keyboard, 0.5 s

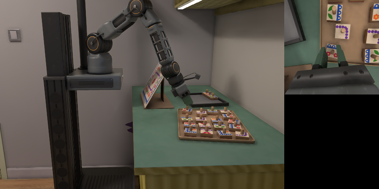R 232 337 1204, 50 86 3, 7 0 -100, 28. Base. Camera 406, 0 24 97, 100 0 0

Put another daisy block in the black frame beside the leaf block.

> f20
